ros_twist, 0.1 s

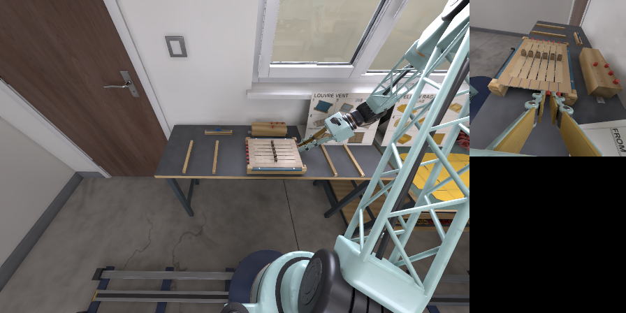R 679 -177 47, 0 70 -71, 100 -1 0, 14. Base. Head 0 50. Camera 57 210 707, 64 0 -77, 0 -100 0

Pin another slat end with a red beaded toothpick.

twist: {linear: {x: 0.003, y: -0.045, z: 0.043}, angular: {x: 0.00, y: 0.00, z: 0.00}}
gripper: {position: 0.015}
cmd_vel: {linear: {x: 0.000, y: 0.000}, angular: {z: 0.00}}
head: {pan: 0.00, tilt: 0.00}
